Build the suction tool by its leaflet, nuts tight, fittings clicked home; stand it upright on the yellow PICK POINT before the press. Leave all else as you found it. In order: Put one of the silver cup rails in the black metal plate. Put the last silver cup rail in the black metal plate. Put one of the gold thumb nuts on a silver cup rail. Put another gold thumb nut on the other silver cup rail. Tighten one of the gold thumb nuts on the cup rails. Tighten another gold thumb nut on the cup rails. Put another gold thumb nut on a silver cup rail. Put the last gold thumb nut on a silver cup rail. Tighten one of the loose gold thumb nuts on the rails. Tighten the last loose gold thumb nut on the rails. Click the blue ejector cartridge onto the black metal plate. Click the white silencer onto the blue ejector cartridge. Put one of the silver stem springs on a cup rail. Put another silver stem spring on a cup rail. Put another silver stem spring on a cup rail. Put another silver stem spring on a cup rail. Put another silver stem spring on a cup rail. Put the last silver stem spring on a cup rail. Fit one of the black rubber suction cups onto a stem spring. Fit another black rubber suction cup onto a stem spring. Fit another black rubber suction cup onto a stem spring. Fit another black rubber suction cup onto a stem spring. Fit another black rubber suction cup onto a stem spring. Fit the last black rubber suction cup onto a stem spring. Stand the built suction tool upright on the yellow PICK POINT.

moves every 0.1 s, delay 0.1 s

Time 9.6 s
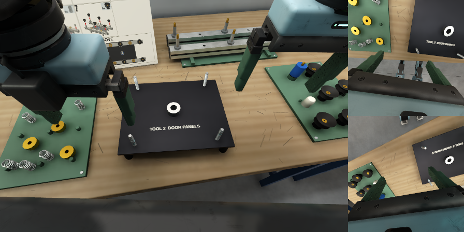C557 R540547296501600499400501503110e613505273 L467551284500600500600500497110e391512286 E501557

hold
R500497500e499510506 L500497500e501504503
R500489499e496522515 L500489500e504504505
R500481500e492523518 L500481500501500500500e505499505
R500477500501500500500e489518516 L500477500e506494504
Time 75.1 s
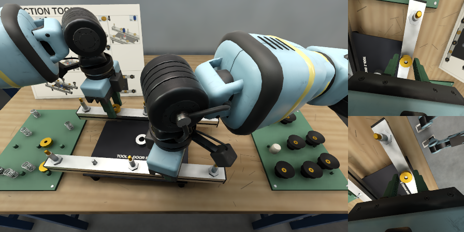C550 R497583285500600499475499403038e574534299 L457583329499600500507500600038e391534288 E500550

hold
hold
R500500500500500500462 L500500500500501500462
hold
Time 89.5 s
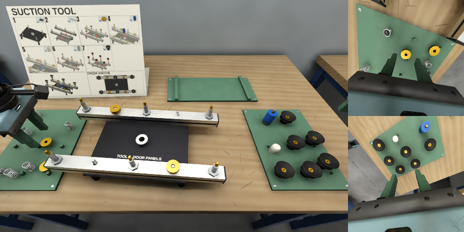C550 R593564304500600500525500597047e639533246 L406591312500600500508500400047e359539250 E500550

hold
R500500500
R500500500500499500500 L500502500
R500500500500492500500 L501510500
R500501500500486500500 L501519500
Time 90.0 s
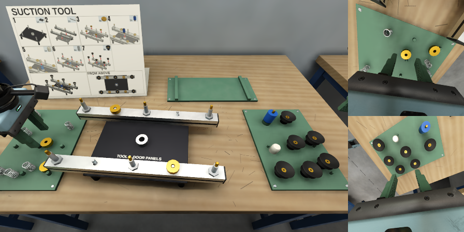C550 R593564304500600500520500598047e639533246 L406593312500600500508500400047e359539250 E500550

R500501501500483500500 L501522500
R500500501500482500500 L500519500500500500460
R500499500500482500500 L500511500501500500460
R500500500500484500500e501497500 L500504500500500500460
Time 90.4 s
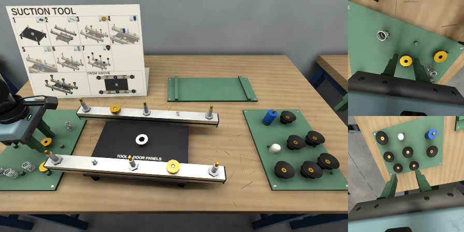C550 R593564304500600500497500600047e639533246 L406600312500600500508500400033e359541251 E500550

R500500500500490500500
R500500500
hold
hold
hold
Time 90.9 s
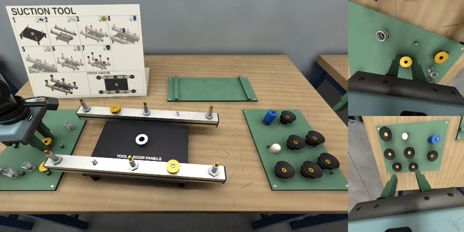C550 R593564304500600500485500599047e639532246 L406600312500600500508500400028e359541251 E500550

hold
R500500500500493500500 L500490500500499500500
R500500500500485500500 L500478500500497500500
R500500500500482500500 L500465500500493500500e499488499
R500500500500482500500 L500457500500488500500e501485502
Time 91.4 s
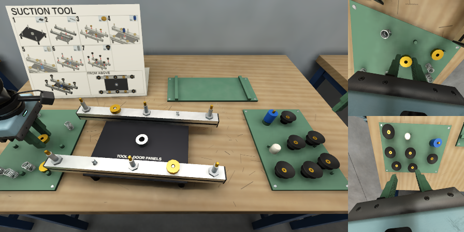C550 R593564304500600500468500595047e639533246 L406592312500600500513500401028e359539250 E500550

R500500500500483500500 L503453501500485500500
R500500500500483500500 L507455501500483500500
R500500500500483500500 L519465503500482500500
R500500500500482500500 L533477505500483500500
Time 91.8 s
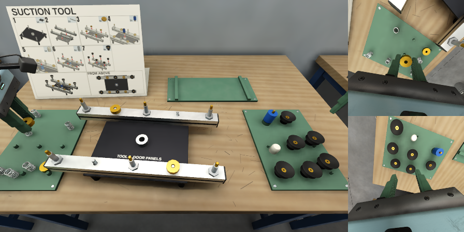C550 R593564305500600500445500583047e639533246 L410574313500600500537500407028e361534254 E500550

R500500500500482500500 L544489507500484500500
R500500500500483500500 L549497508500484500500e523491535
R500500500500483500500 L551500508500483500500
R500500500500483500500 L551499508500483499500
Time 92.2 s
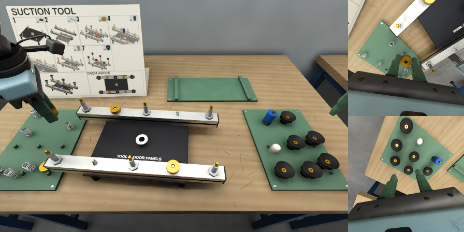C550 R593564304500600499427500568047e639533246 L427571315499600500556501417028e367531265 E500550

R500500500500483500500 L551500508500484499500
R500500500500482500500 L551500508500484500500
R500500500500482500500 L551500508500484500500e536492530
R501500500500483500500 L551500508500484499500
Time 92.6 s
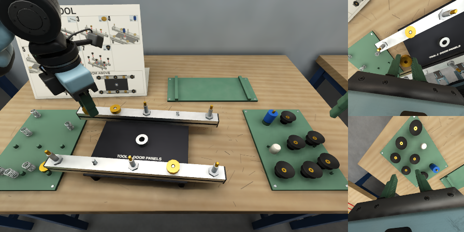C550 R593564304500600499411500546047e639533246 L450571318499600500574501433028e381530280 E500550

R500500500500483500500 L551500508501484499500
R500500500500483500500 L551501507500484500500
R500500500500482500500 L551499508500484500500
R500500500500484500500 L551499508501484499500e543493517
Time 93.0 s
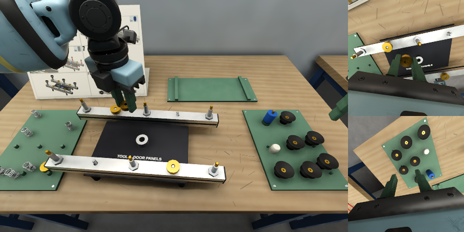C550 R593565305500600499402500522047e639534247 L472571321499600499588500453028e399528291 E500550

R500500500500490500500e501499499 L551500508501484499500
L550501507500484500500
L544505507500485500500
L535512506501486500500
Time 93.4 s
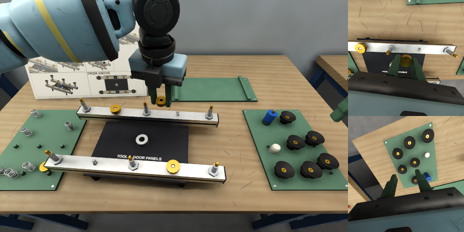C550 R593564304500600499400500509047e639533247 L496572324499600499598501478028e423525299 E500550

L521514504501488499500
L509513501500492499500
L502508500
L500503500500499500500
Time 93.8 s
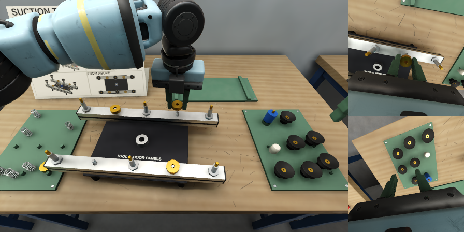C550 R593564304500600499400500509047e639533247 L502577325500600500600500491028e429528299 E500550

hold
hold
L500505500
L500511499
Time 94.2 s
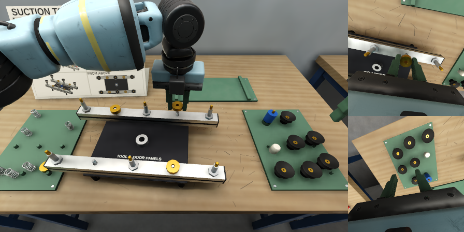C550 R593564304500600499400500510047e639533247 L502578325500600500600500491028e429528300 E500550

L500513499
L500511500
L500506500
hold
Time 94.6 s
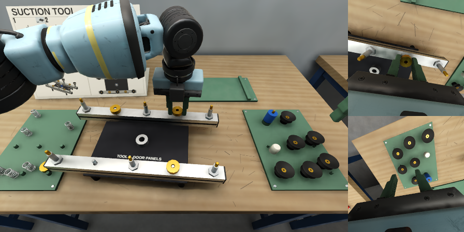C550 R593564304500600499400500510047e639533247 L502582325500600500600500491028e429531300 E500550

hold
L500500500500500500516
hold
hold
hold
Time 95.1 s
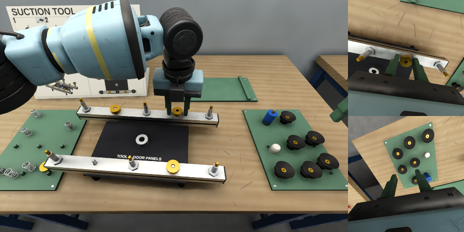C550 R593564304500600499400500510047e639533247 L502582325500600500600500491044e429531300 E500550

L500495500
L500486500500501500500e500490499
L497479499500506500500e497485498
L493477497500512500500
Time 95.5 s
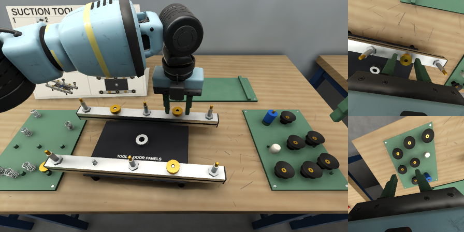C550 R593564304500600499400500510047e639533246 L502580325500600500600500490044e429529300 E500550

L485481495500515500500
L476487492500517500500
L470493488500518500500
L466497487500519500500
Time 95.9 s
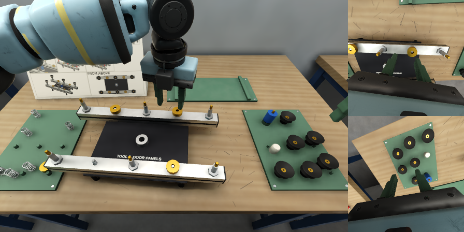C550 R593565304500600499400500510047e639533247 L496572323500600500595500470044e422525298 E500550

L464499486500519500500
L463500486500518501500
L463501486499518501500
L464500487499518500500e466500485
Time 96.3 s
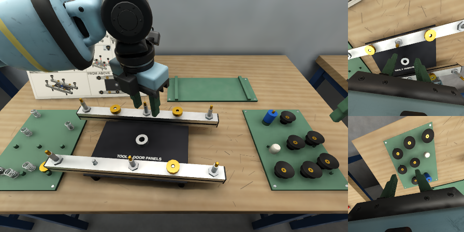C550 R593564304500600499400500510047e639533247 L480571317500600501583500444044e407527294 E500550

L464500487500518500500
L464500486500518501500
L464500486499518501500
L464500486499518500500
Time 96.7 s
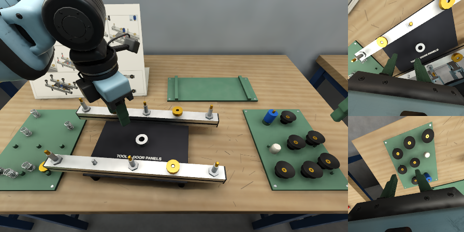C550 R593564304500600499400500510047e639533247 L464571312500600501565501424044e391527287 E500550

L464500486500518500500
L464500486500518500500
L464500487500518501500
L464500487500518501500
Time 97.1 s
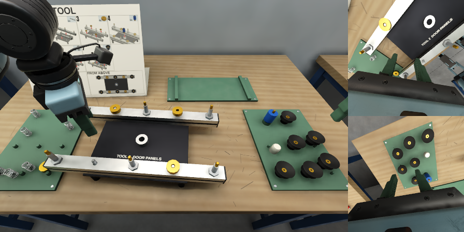C550 R593564304500600499400500510047e639533246 L449571306500600501542500409044e378530277 E500550

L463500487499518500500e475502469
L463500486499518500500e475501466
L464501486500518500500
L465501487500518501500
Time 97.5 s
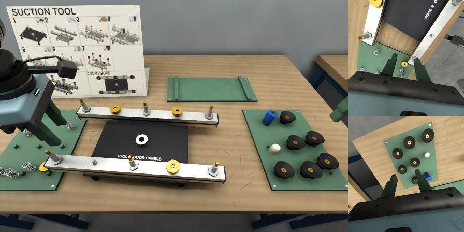C550 R593565305500600499400500510047e639533247 L431571300500600500512500401044e364533259 E500550

L468504488500518501500
L473509489500518500500
L479516492500518500500
L486523495500519500500
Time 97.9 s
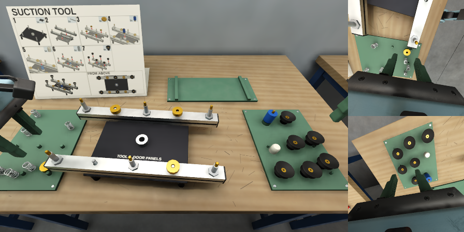C550 R593565304500600499400500510047e639533247 L419573295500600500489500401044e358534249 E500550

L492529497500518501500
L497532499500517501500
L500529500500514500500
L500522500500510500500
